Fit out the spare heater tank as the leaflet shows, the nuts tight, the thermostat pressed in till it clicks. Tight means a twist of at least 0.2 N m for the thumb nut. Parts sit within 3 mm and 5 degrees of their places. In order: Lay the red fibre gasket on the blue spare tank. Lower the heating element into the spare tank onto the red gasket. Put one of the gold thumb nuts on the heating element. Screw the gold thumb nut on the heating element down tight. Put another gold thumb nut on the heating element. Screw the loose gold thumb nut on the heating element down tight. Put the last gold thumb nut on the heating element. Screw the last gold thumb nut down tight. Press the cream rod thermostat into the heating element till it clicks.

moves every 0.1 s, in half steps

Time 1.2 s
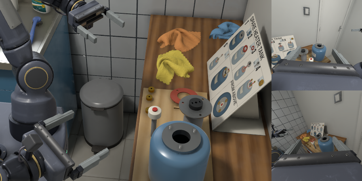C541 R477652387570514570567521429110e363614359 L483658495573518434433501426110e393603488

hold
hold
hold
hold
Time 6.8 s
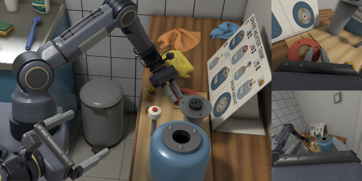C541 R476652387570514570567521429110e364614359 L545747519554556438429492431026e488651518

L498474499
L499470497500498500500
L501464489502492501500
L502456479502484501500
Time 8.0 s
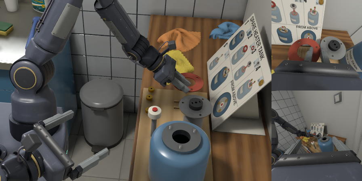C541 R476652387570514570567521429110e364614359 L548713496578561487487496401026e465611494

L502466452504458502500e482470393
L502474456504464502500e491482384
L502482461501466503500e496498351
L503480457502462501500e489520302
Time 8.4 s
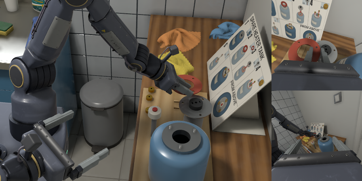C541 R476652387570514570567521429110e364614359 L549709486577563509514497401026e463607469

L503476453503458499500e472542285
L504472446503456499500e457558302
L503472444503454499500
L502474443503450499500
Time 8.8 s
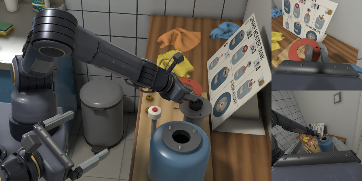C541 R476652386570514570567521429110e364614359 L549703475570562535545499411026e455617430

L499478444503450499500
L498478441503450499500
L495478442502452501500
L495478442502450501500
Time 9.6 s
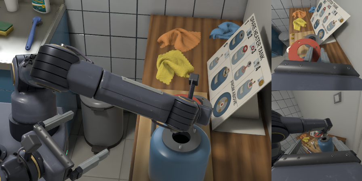C541 R476652386570514570567521429110e364614359 L548694450531561573592500461026e456630415

L495488471500474500500
L496492485500486500500
L498496495499494502500
hold
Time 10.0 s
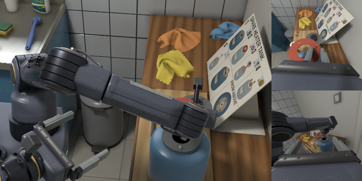C541 R476652386570514570567521429110e364614359 L548693446524561575595500470026e460633416

L498498504500500500500
hold
hold
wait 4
L497500505
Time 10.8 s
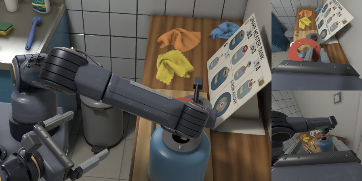C541 R476652386570514570567521429110e364614359 L548693447524561575595500470026e460633416

hold
hold
L498498504
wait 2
L496500498500496500500
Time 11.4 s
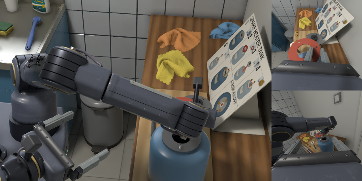C541 R476652386570514570567521429110e364614359 L548693447524561575595500470026e460633416

L497502492500492500500
L496506480500482500500
L495510469500472500500
L494516463500466500500
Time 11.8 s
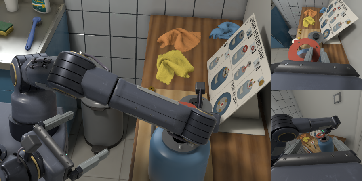C541 R476652386570514570567521429110e364614359 L547695443514561578598500482026e466637417

L493518461499464502500
L492518467499470502500
L495516479500480500500
L495512491500488500500
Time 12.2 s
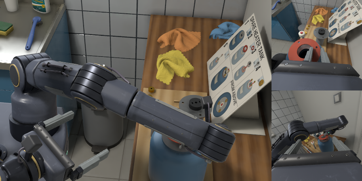C541 R476652386570514570567521429110e364614359 L546699435497561579600501503026e477647419

L498508499e514508512
L497506501e510498512
Le505496509
hold
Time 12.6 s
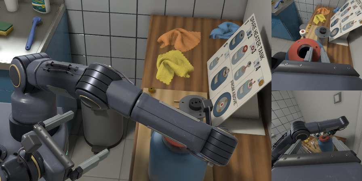C541 R476652386570514570567521429110e364614359 L546700435495561579600501505026e479648421

hold
L499500502
hold
hold
L498498504
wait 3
L497500501501502498500
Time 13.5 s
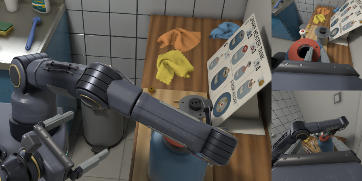C541 R476652386570514570567521429110e364614359 L546700435495561579600501505026e479648421

Le498492504
L496502503
L498506504e506498510
L499508502e507502508
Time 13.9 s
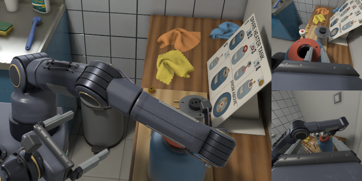C541 R476652386570514570567521429110e364614359 L546701435497561579600500504026e479647422

L499508502e505502507
L498508504e505500507
L496508503e505500507
L497508501e505500507
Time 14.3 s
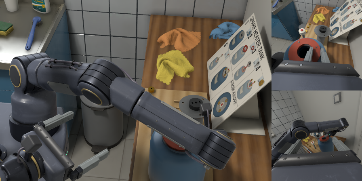C541 R476652386570514570567521429110e364614359 L546703435497561579600500504026e481647424

L499506502e505500507
L498504504e504500504
hold
hold
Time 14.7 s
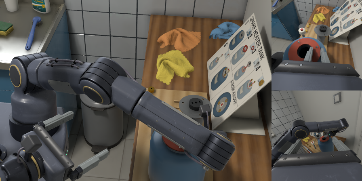C541 R476652386570514570567521429110e364614359 L546704435497561579600500504026e481647424

hold
L499500502500500500516
hold
hold
hold
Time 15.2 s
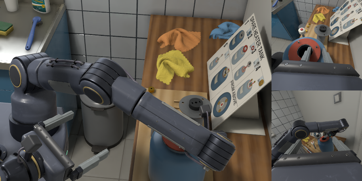C541 R476652386570514570567521429110e364614359 L546704435497561579600500504042e482647424

hold
L496498503
hold
hold
hold
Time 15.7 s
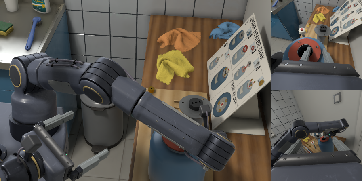C541 R476652386570514570567521429110e364614359 L546704435497561579600500504042e481647424

L499490502
L499482502e502492510
L498472504e504486515
L499470506500502500500e500484513
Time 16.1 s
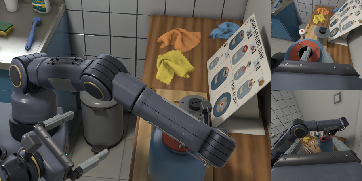C541 R476652386570514570567521429110e364614359 L546700435497561579600500504042e482645426

L501474516500510500500
L500484531500520500526
L503494553498534499500
L506502570498546499500
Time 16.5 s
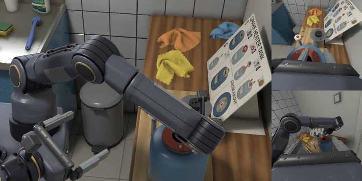C541 R476652386570514570567521429110e364614359 L547698443512561578599500485059e477635430

L507508584498556499500
L507514586499560502500
L507520586499562502500
L506524583497562501500
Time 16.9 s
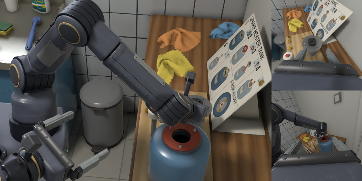C541 R476652386570514570567521429110e364614359 L549701461544561565583500444068e467617442

L502526577497558501500
L501526570499552502500e476470539
L499520551499540502500
L498514535499528502500
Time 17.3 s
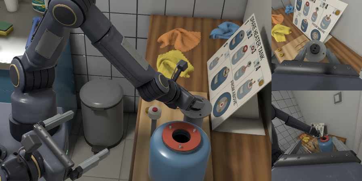C541 R476652386570514570567521429110e364614359 L550706474563563546559500419068e462610452

L498508517497514501500
L499502506
L499498502500500500500
hold
hold
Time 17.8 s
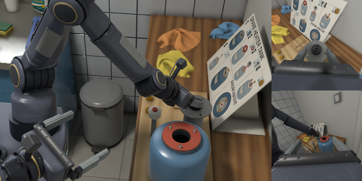C541 R476652386570514570567521429110e364614359 L550707476564563544556500417068e462609453

hold
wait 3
L503508504
L507518508
L515530514
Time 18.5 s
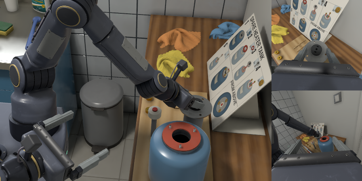C541 R476652386570514570567521429110e364614359 L551709477564563544556500417068e464611452

L519536516
L518532513
L511522510
hold
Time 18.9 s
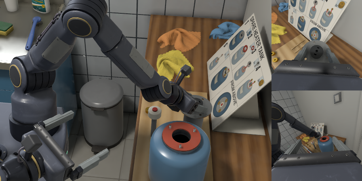C541 R476652386570514570567521429110e364614359 L554715479564563544556500417068e470616449

L499502502
hold
L499498502501502498460
L499498502501502498460
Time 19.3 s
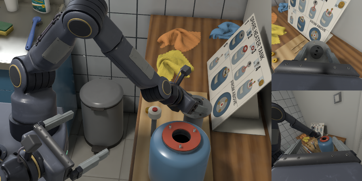C541 R476652386570514570567521429110e364614359 L554715479565562543556500417068e470616449

L497498501500500500460
L497498501500500500460
L499498502500500500460
L499498502500500500490
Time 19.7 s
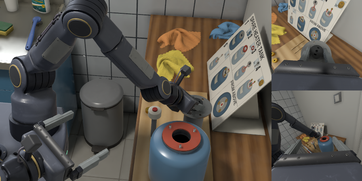C541 R476652386570514570567521429110e364614359 L554715479565563543556500417045e470616449

L499494502500500500490
L499484502500500500490
L500464500
L498442499
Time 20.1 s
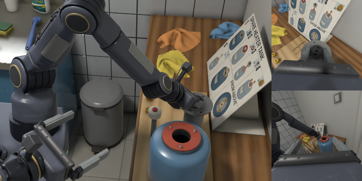C541 R476652386570514570567521429110e364614359 L555711479564563543556500417045e468614451

L498422499
L498408499
L497404501
L499402502
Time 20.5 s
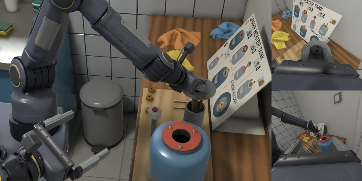C541 R476652386570514570567521429110e364614359 L554693479564563543556500417045e459606463

L500408500501500498500
L498416499
L496432496
L495452488501504498500
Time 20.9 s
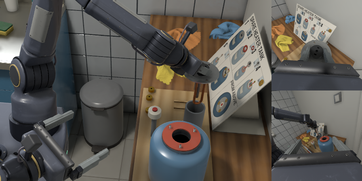C541 R476652386570514570567521429110e364614359 L554677478565563543556500417045e451602472

L488462470501508498500e477492506
L481466448500514500500e471490505
L470464425500520500500
L464462411501524498500
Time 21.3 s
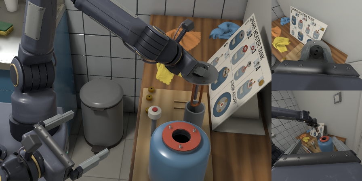C541 R476652386570514570567521429110e364614359 L550670466569563535545500411045e445600474

L460462400501528498500
L461466398500528500500
L461474398500528500500
L461484403498526499500
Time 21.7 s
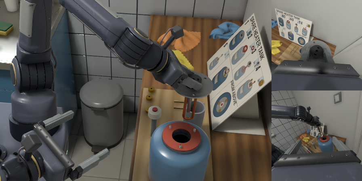C541 R476652386570514570567521429110e364614359 L542664444575563521526500404045e440598476

L468492421500522500500
L477494444500516500500
L486496469500508500500
L493498488
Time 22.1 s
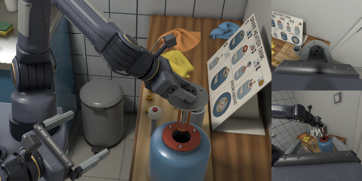C541 R476652386570514570567521429110e364614359 L537664434576563513517500401045e439598475

hold
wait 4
L499502502
L497510501499502497500
L497530501
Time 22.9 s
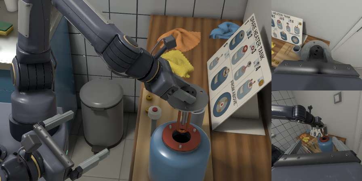C541 R476652386570514570567521429110e364614359 L537665434577563513516500401045e439598475

L497546501e504502473
L499564502
L497576501
L496586503
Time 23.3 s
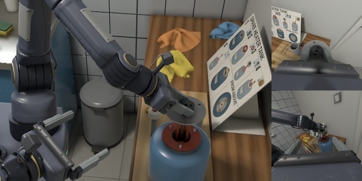C541 R476652386570514570567521429110e364614359 L538679434577562512516500401045e441599467

L496582503
L497574501
L497560501
L497540501
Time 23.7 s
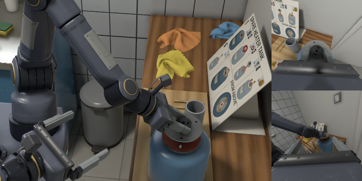C541 R476652386570514570567521429110e364614359 L538695434577562512516500401045e446602456

L496524503
L496512503
hold
L497498501501500498500
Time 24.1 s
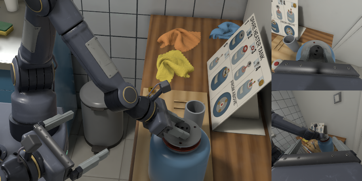C541 R476652386570514570567521429110e364614359 L537699434577563512516500401045e448603453

hold
hold
L499496502
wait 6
L500500500
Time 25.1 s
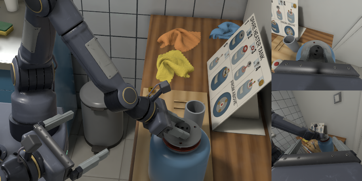C541 R476652386570514570567521429110e364614359 L538699434577562513516500401045e448603453

L500502500500500500500
L497504501
L497506501
L497508501
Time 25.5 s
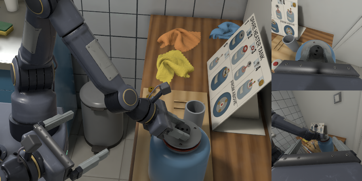C541 R476652386570514570567521429110e364614359 L538700433577562513516500401045e448604451

L499506502
L498506504
L498506504
L497506501
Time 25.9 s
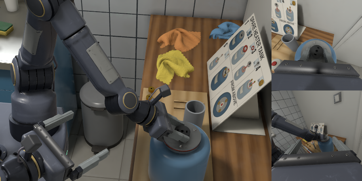C541 R476652386570514570567521429110e364614359 L538702434577562513516500401046e449605450

hold
hold
L499502502499500502511
L499500502
